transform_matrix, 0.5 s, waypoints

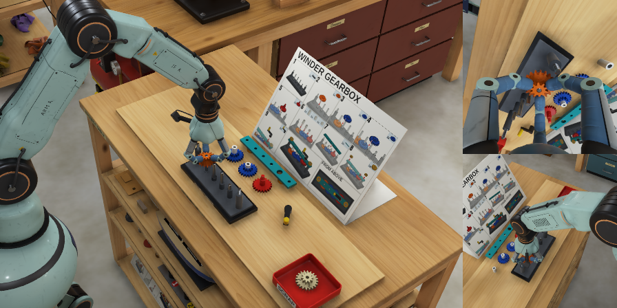R 458 -115 80, -1 1 -100, 100 -9 -1, 24, tips 0 -21 132, 17 9 131, -17 10 132. Base. Camera -289 -1022 1222, 49 53 -69, 75 -66 2
matrix: 0.093 0.996 -0.007 0.458 0.996 -0.093 0.007 -0.115 0.006 -0.007 -1.000 0.080; gripper: 0.024; thumb: 0.000 -0.021 0.132; index: 0.017 0.009 0.131; middle: -0.017 0.010 0.132
base: 0.000 0.000 0.000

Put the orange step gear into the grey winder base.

matrix: 0.093 0.996 -0.005 0.458 0.996 -0.093 0.007 -0.116 0.006 -0.006 -1.000 0.047; gripper: 0.009; thumb: 0.000 -0.017 0.130; index: 0.013 0.007 0.130; middle: -0.012 0.007 0.129
